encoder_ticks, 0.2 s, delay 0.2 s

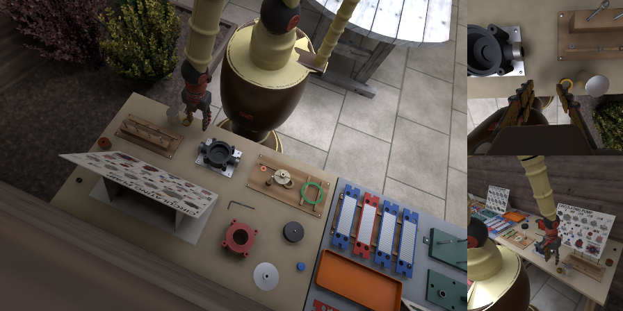R joints 27 0 48 116 1 15 -28, 341 -153 862, 0 0 -100, 1 -100 0, 52. Torso joints 256. Base. Camera 827 124 1756, -41 -9 -91, -39 92 8
2351,2049,2598,3373,2061,2217,1727,52,256,0,0,2048

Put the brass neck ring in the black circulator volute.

2425,2048,2574,3359,2053,2257,1662,14,256,0,0,2048
